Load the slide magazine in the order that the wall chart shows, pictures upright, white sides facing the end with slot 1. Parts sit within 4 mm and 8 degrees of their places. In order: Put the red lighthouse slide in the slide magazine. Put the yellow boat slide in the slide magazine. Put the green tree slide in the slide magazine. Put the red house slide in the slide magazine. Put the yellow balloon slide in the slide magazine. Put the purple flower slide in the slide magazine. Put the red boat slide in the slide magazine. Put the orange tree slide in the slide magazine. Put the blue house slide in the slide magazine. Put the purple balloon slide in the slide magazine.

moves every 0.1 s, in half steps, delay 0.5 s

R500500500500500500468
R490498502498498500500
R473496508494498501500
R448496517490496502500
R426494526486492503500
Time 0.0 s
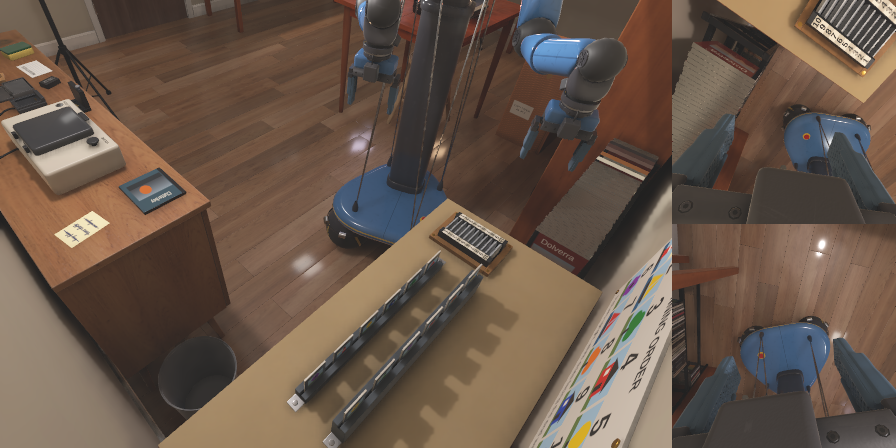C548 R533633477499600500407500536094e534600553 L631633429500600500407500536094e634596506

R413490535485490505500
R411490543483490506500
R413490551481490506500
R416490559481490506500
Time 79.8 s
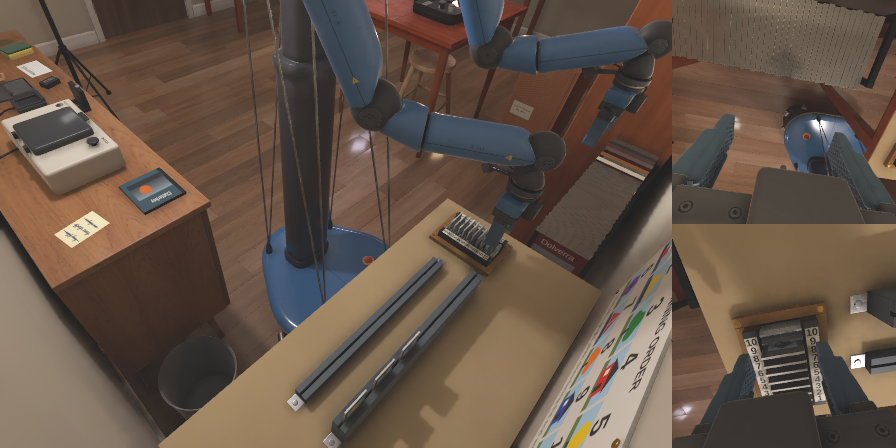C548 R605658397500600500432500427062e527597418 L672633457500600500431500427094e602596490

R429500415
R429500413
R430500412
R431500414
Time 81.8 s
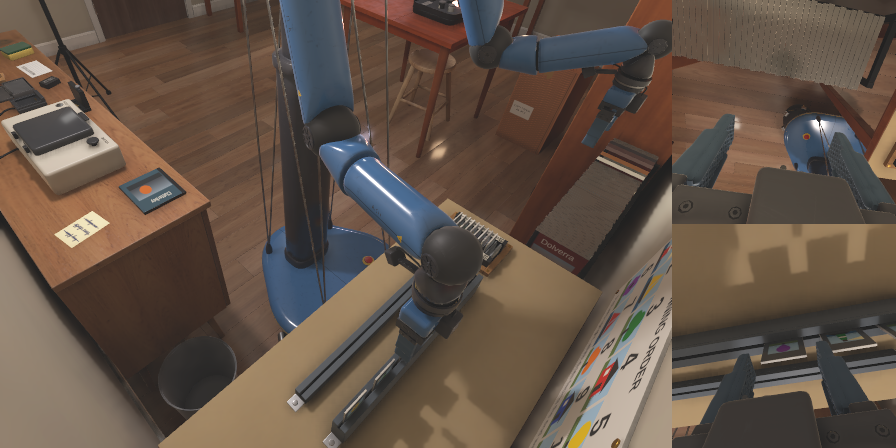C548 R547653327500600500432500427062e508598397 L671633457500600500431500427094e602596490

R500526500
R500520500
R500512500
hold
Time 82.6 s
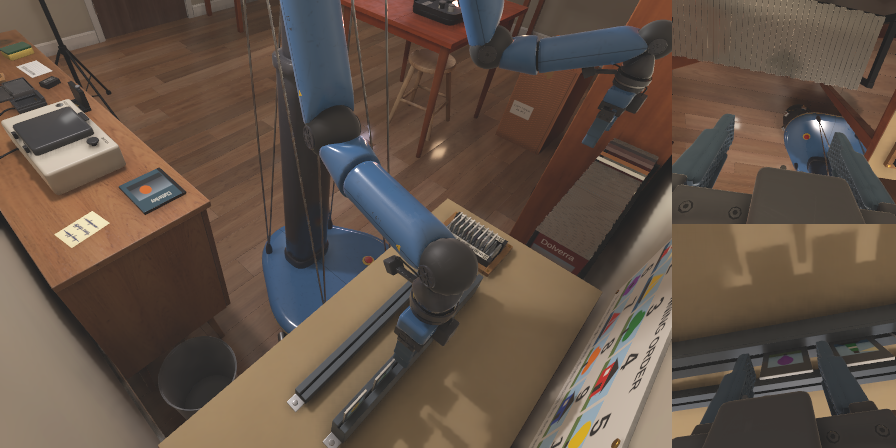C548 R548660328500600500432500427062e508598397 L672633457500600500431500427094e602596490

hold
hold
R500500500500500498496
hold
hold
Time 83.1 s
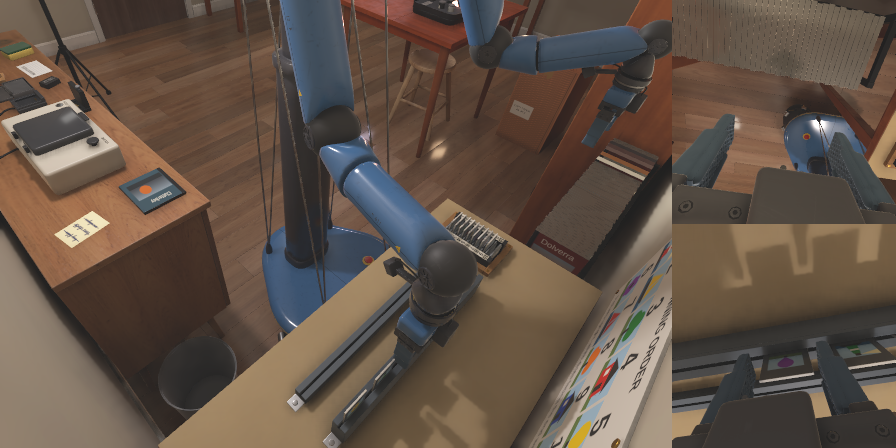C548 R548661328500600500432500427059e508598397 L672633457500600500431500427094e602596490

hold
hold
R498482500
R498462502
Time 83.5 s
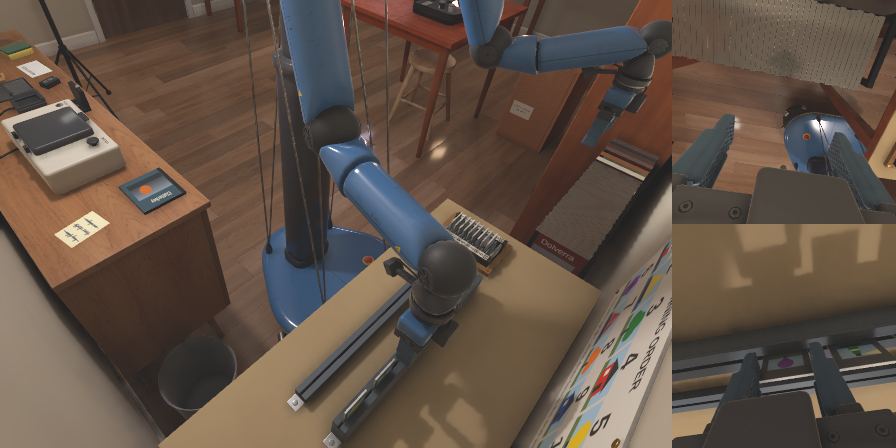C548 R548661327500600500432500427049e508598397 L672633457500600500431500427094e602596490

R503442505
R508432511
R521440524
R535456542
R551474559
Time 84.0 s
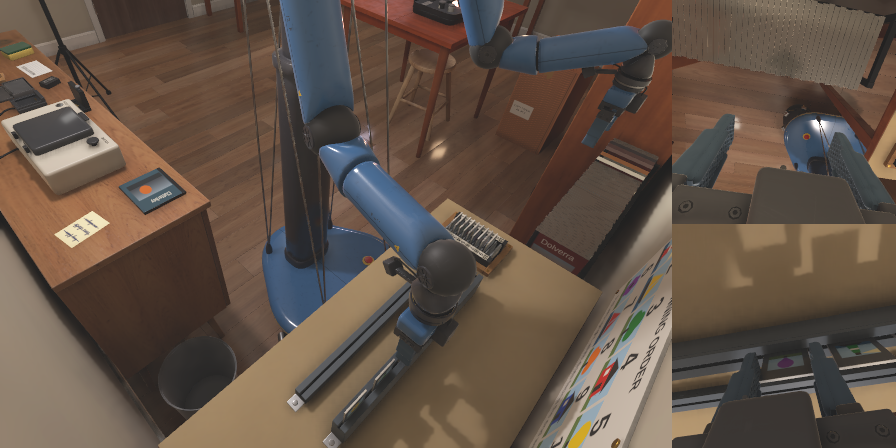C548 R548659327501600500432500427049e508598397 L672633457500600500431500427094e602596490

R564488572
R570498581
R573500585
R573500585502500500500
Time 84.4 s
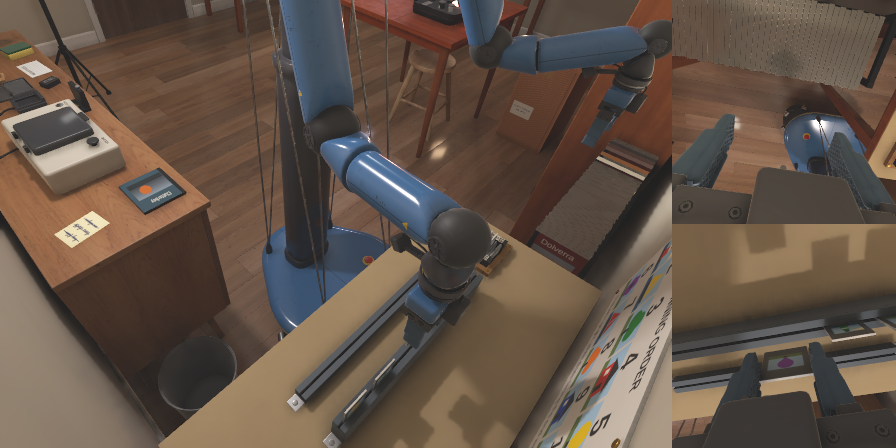C548 R550646330501600499431500427049e509598398 L671633457500600500431500427094e602596490

R573500585
R573500585
R573498585
R573498585
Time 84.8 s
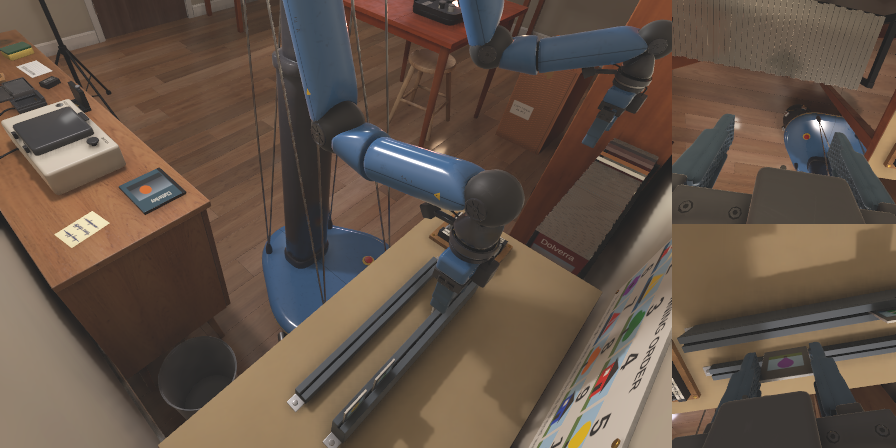C548 R563643345500600499432500427049e511600405 L672633457500600500431500427094e602596490

R573500583
R570502581
R566506578
R557516566
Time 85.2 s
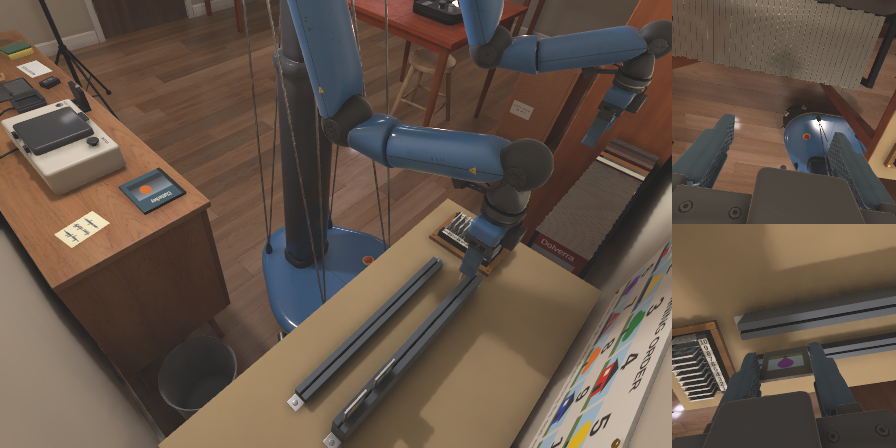C548 R579643364500600500431500427049e516600410 L671633457500600500431500427094e602596490

R546528554
R535544540
R524556528500500500500
R513554514
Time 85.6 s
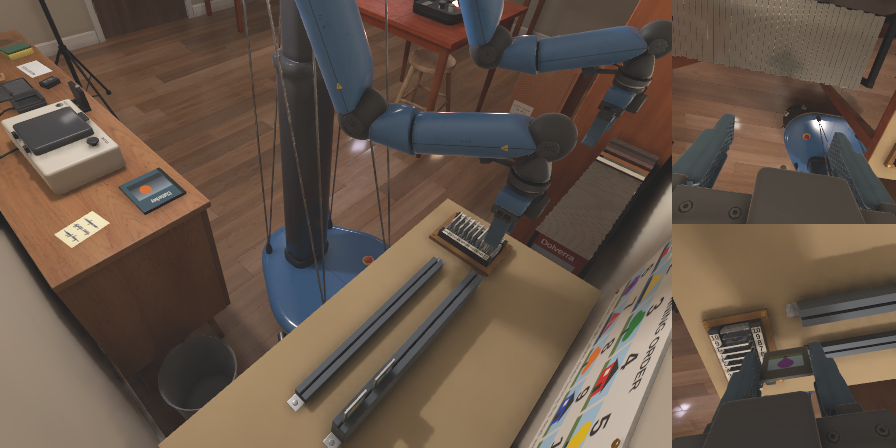C548 R595643382500600500431500427049e523598414 L672633457500600500431500427094e602596490

R503542505
R500522502
R498506500
hold
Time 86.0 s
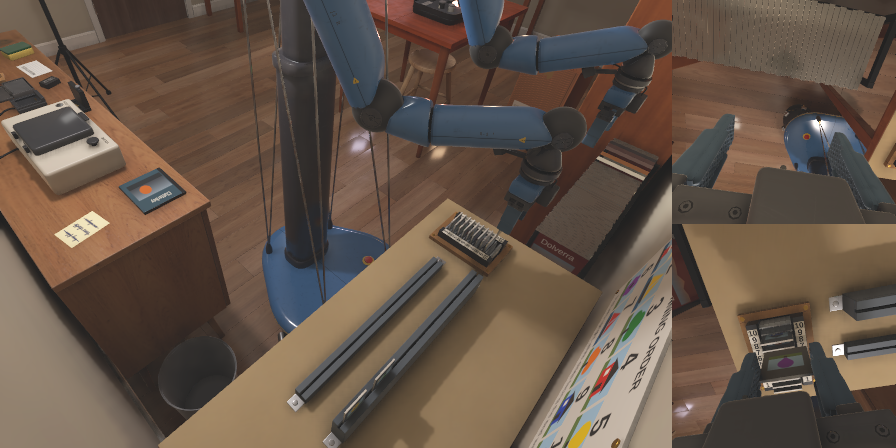C548 R606650395500600500432500427049e529596417 L672633457500600500431500427094e602596490

hold
R500516500
R500534500
R500536500
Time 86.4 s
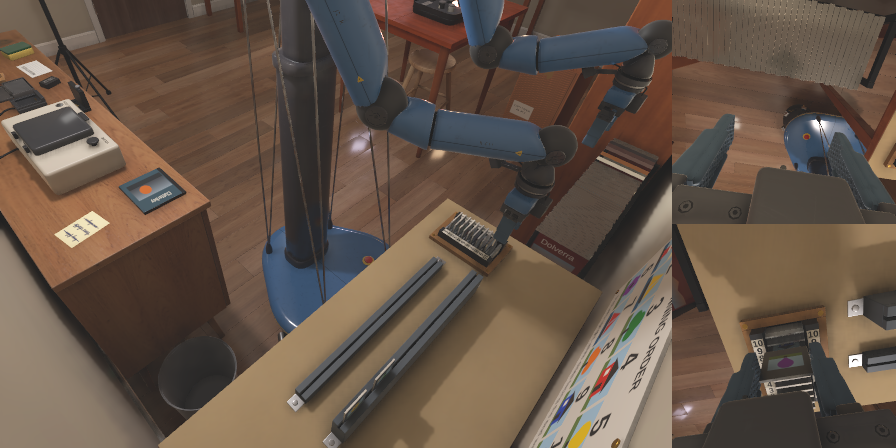C548 R608659397500600500432500427049e531595418 L672633457500600500431500427094e602596490

R500532500
R500530500
R500528500
R500522500
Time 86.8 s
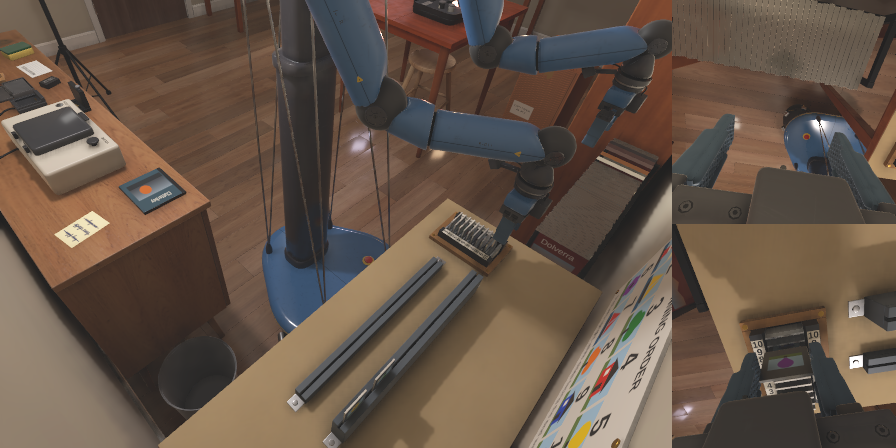C548 R608660397500600500432500427049e531595418 L671633457500600500431500427094e602596490

R500518500
R500512500
R500506500500500500513
hold
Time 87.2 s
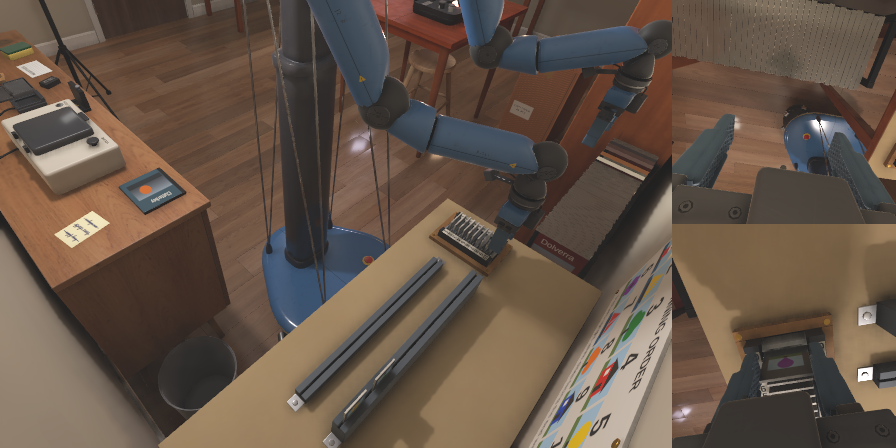C548 R608668397500600500432500427049e532595417 L672633457500600500431500427094e602596490

R498500500
hold
hold
hold
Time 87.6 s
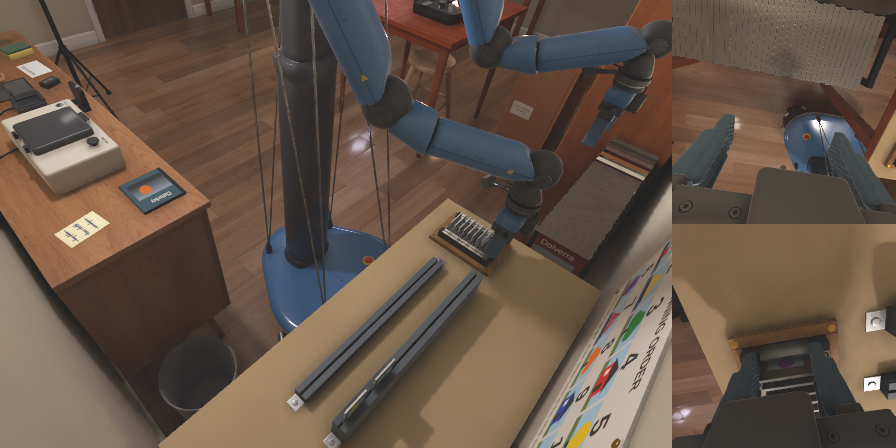C548 R608672397500600500432500427049e533594417 L672633457500600500431500427094e602596490

R500486500
R500468500
R500448500
R496432503500500500532
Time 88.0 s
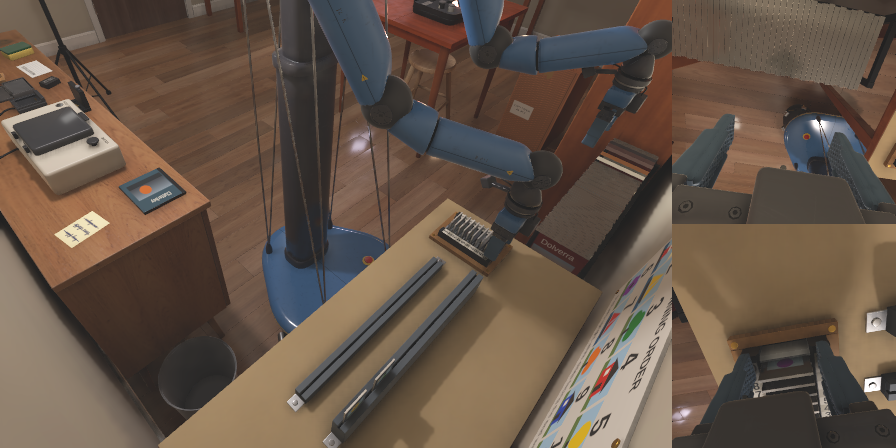C548 R608672397500600500432500427062e533594417 L672633457500600500431500427094e602596490

R489430508
R481438516
R471450529
R459462539
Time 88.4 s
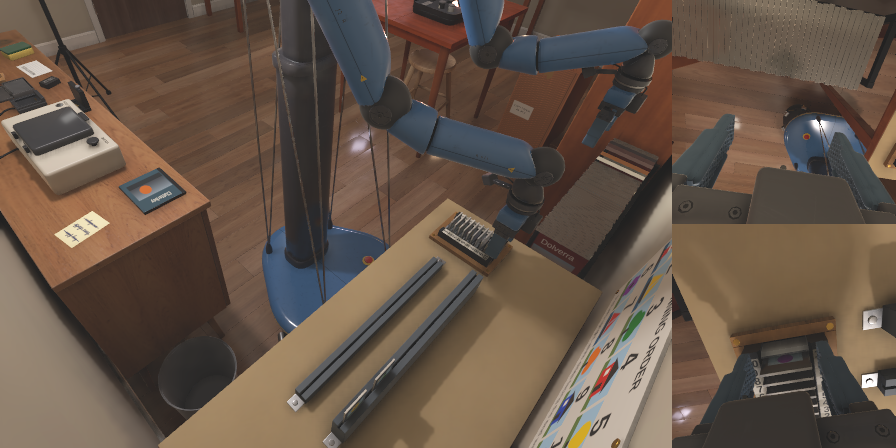C548 R608669397500600500432500427062e532595417 L672633457500600500431500427094e602596490

R451476547
R447484548
R457490540
R473494526
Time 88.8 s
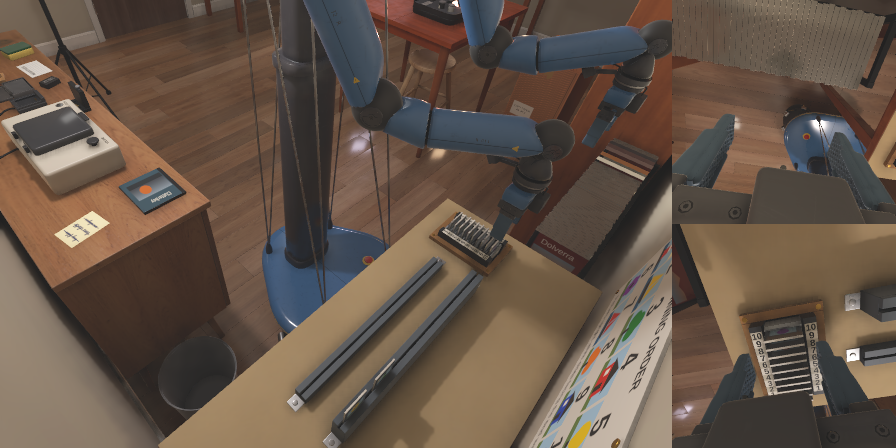C548 R606655398500600500431500427066e528597419 L672633457500600500431500427094e602596490

R486498513
hold
hold
hold
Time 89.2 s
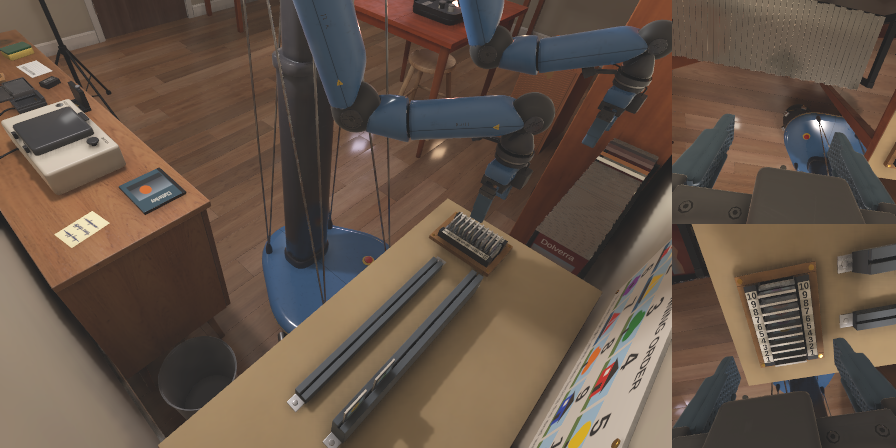C548 R594648409500600499431500427094e516602424 L671633457500600500431500427094e602596490

hold
hold
hold
hold
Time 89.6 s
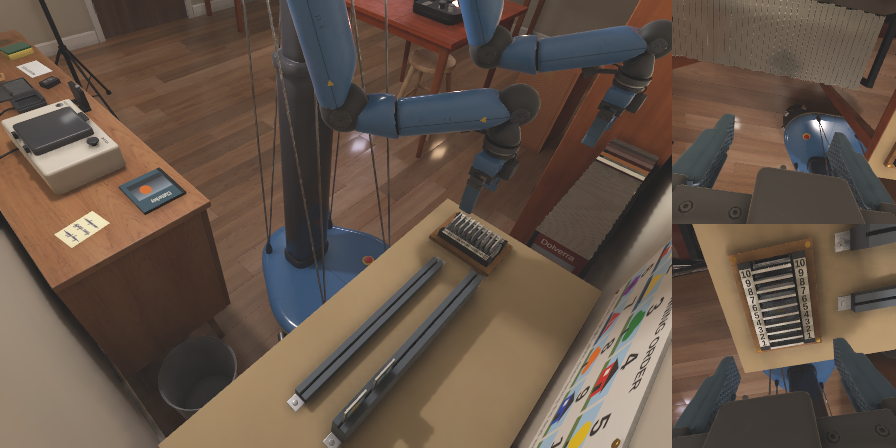C548 R592648412500600500431500427094e514602425 L671633457500600500431500427094e602596490

hold
hold
hold
hold
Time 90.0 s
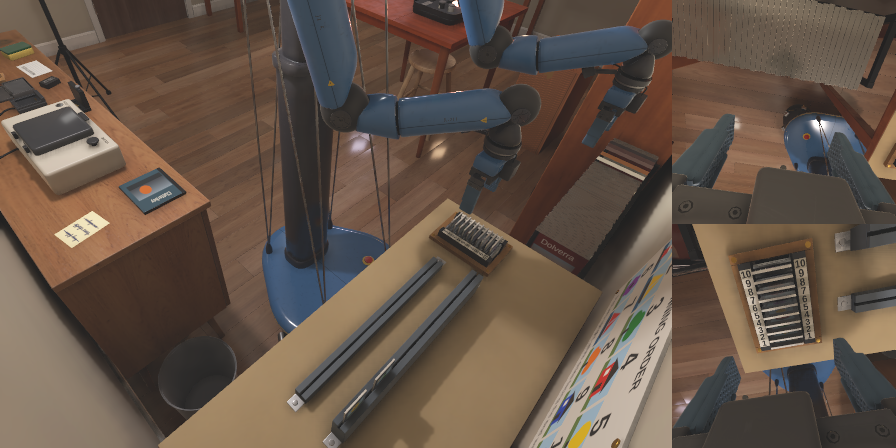C548 R592648411500600500431500427094e514602425 L671633457500600500431500427094e602596490

hold
hold
hold
hold
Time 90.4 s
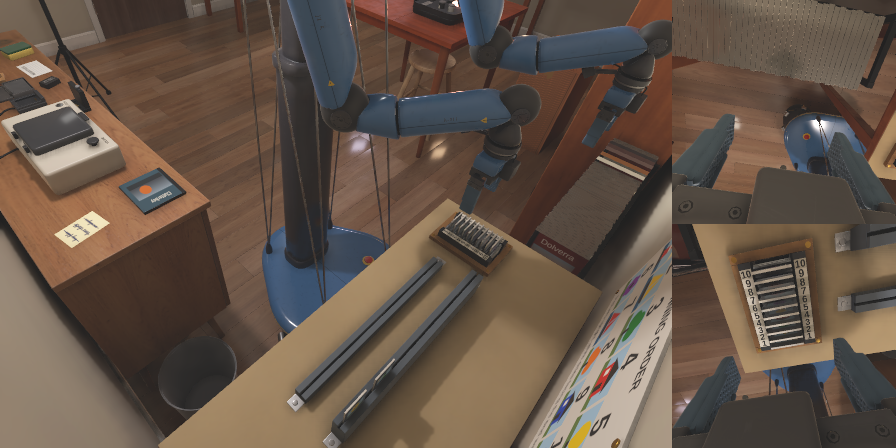C548 R592648411500600500431500427094e514602425 L672633457500600500431500427094e602596490

hold
hold
hold
hold
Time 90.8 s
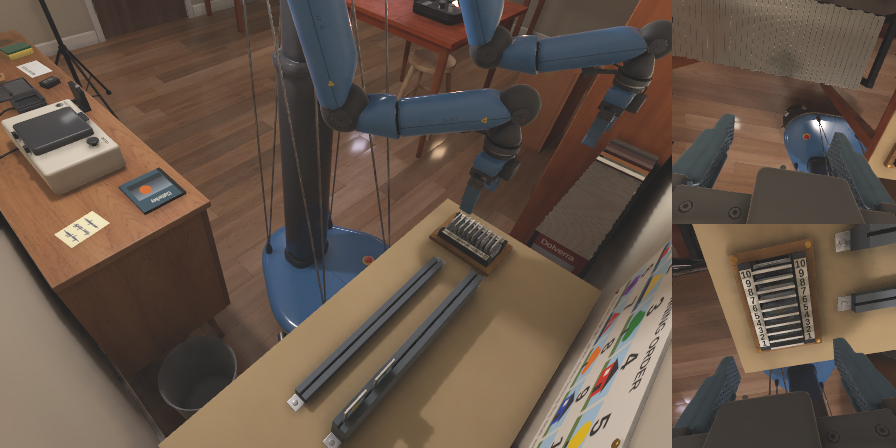C548 R592648411500600500431500427094e514602425 L672633457500600500431500427094e602596490

done
